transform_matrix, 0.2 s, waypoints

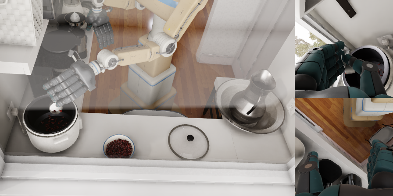R 306 -243 42, 0 0 -100, 0 100 0, 156, tips 0 -96 181, 43 93 184, 14 93 184, -14 93 184, -43 93 184. L 851 201 277, 98 -4 -19, -16 -70 -70, 0, tips 0 11 177, 43 -8 183, 14 -9 183, -14 -9 183, -43 -8 183. Camera 1168 918 1166, -51 -40 -76, -72 69 12
right matrix: -1.000 -0.001 -0.002 0.306 -0.001 1.000 -0.001 -0.243 0.002 -0.001 -1.000 0.042; gripper: 0.156; thumb: 0.000 -0.096 0.181; index: 0.043 0.093 0.184; middle: 0.014 0.093 0.184; ring: -0.014 0.093 0.184; little: -0.043 0.093 0.184
left matrix: 0.106 -0.164 0.981 0.851 -0.718 -0.695 -0.039 0.201 0.688 -0.700 -0.191 0.277; gripper: 0.000; thumb: 0.000 0.011 0.177; index: 0.043 -0.008 0.183; middle: 0.014 -0.009 0.183; ring: -0.014 -0.009 0.183; little: -0.043 -0.008 0.183

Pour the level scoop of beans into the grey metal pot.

right matrix: -1.000 0.000 -0.001 0.305 0.000 1.000 -0.001 -0.243 0.001 -0.001 -1.000 0.042
left matrix: 0.152 -0.197 0.969 0.835 -0.698 -0.715 -0.036 0.231 0.700 -0.671 -0.246 0.283; thumb: 0.000 -0.005 0.169; index: 0.043 0.000 0.179; middle: 0.014 0.000 0.179; ring: -0.014 0.000 0.179; little: -0.043 0.000 0.179
